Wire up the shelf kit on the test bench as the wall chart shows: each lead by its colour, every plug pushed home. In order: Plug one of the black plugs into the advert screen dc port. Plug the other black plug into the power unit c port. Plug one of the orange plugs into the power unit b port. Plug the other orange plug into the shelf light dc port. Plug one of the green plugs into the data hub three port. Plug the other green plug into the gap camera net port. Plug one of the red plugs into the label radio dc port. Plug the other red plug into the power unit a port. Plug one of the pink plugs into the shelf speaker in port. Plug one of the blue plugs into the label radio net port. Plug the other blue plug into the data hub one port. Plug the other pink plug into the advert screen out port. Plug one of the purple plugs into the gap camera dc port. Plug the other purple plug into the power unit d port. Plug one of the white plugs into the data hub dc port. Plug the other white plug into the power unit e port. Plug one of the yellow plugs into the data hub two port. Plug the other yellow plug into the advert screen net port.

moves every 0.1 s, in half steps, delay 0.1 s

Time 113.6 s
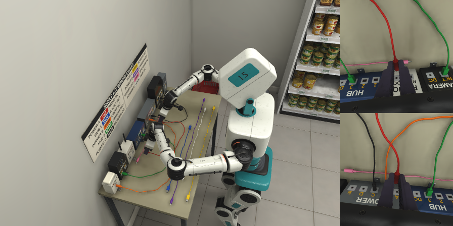C546 R457837554467594512466500406011e541767588 L436837494466593511471500404012e487765418

R437546515 L443546523499506502500e496524544
R459536513 L460534516e497518532
R479522508 L479520508
R492508506 L493508502
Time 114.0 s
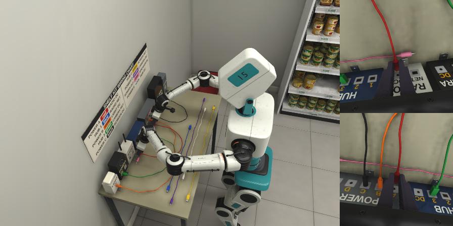C546 R447845557466593511468500405011e537772582 L426844498465593512468500405012e486769425

L498504499
R500500500
hold
R498500499
R491500502 L495500503
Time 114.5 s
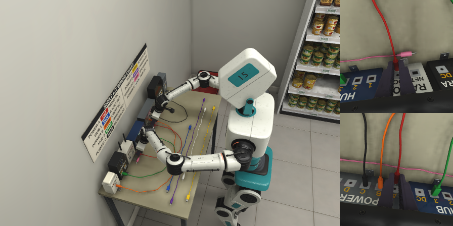C546 R447845557466593511468500405011e537772582 L426845498465593512468500405012e486770425

R484498504 L488500507501502498500
R482498503 L485500508
R484500504 L486500506
R486500504 L486500504
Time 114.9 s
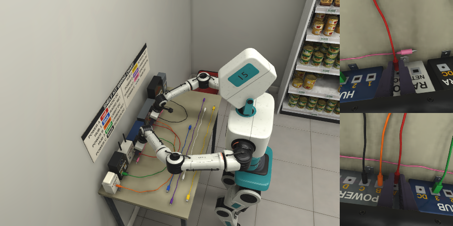C546 R444845558466593511468500405011e535773579 L424845499466593512467500406012e486771428

R486500506 L486500504
R482500505 L482500505
R477500506501498502500 L477500508
R474500509 L473500509
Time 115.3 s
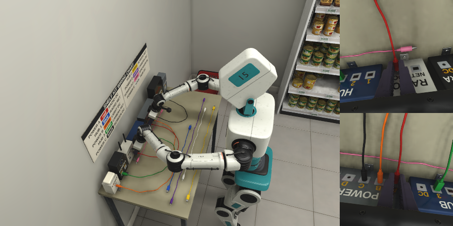C546 R442845559468594511468500405011e533774576 L422845499468594511467500406012e487771432

R470500510 L470502510
L470502510
L477502508
R489500503 L488502505
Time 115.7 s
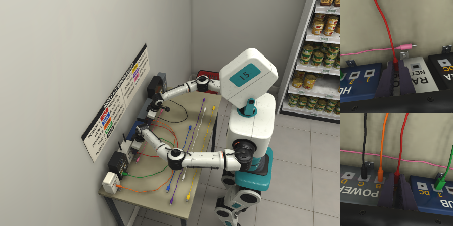C546 R441845559468594511469501405011e533774574 L421845500469594511467500405012e487772434

R498500499 L498502501
R500500500 L500500500
hold
hold
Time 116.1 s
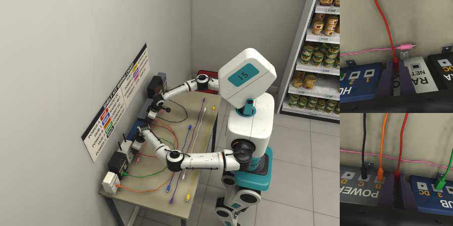C546 R441845559466593512469500405011e534774577 L421845500466593512467500405012e486771431

R498500499499500502516 L498500499500500500515
hold
hold
hold
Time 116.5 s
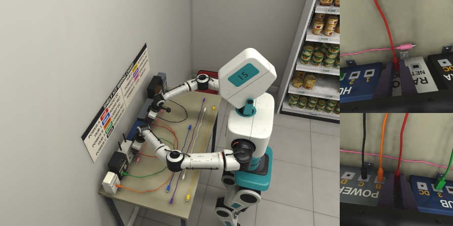C546 R441845559466593511469500405011e534774577 L421845500466593512467500406026e486771431

hold
hold
R502498501 L502498501
R506486500500502500500 L507484498
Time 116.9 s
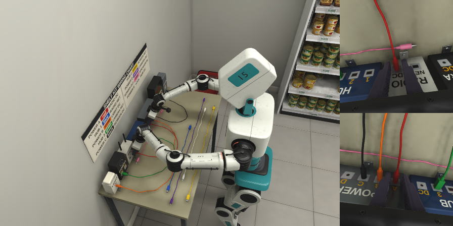C546 R441845559465593511469500405027e534774577 L421845500466593512467500405027e486771431

R513470499500504500500e503476511 L514466494500496500500
R519456499500510500500 L521446485500488500500e500462477
R526448505498518501505 L526438476500478500505
R526454512498526501500 L530448469500470500500
